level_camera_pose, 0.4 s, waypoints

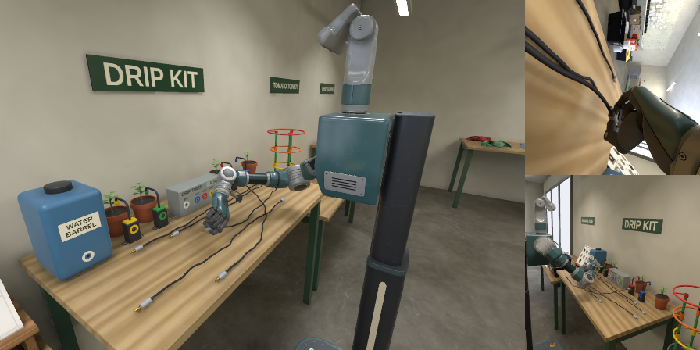R -186 458 750, -61 66 -44, 59 1 -81, 3, tips 18 34 106, 18 60 108, 7 44 63, -10 41 57, -22 41 51. Base. Camera 513, 0 31 95, 100 -2 0
R454615438439566456559501419003t500500500i500500500m500500500r500500500l500500500 B500500500

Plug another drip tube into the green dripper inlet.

R444607443427563474533500406000t500508496i502489494m500501500r500502499l500501500
